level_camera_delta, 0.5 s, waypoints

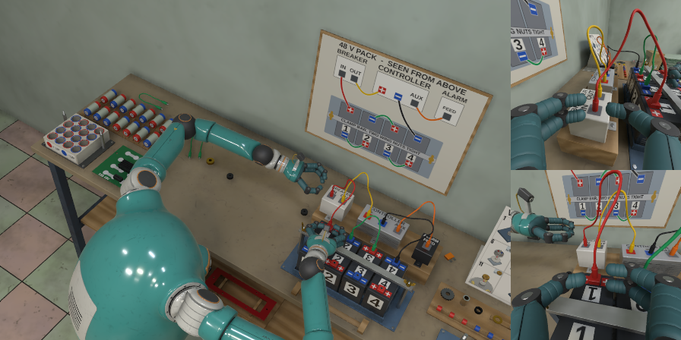R 313 1424 1097, 34 29 89, 94 -2 -35, 24, tips 0 -21 130, 12 20 131, -12 20 130. L 312 1423 1276, 91 23 -34, -35 1 -94, 25, tips 0 21 130, 12 -20 131, -12 -21 130. Base. Camera 1603, 4 73 68, 100 -5 0

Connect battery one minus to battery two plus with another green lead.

R497476492500500500499t500500500i500500500m500500500 L492476503500500500499t500500500i500500500m500500500 B500500500
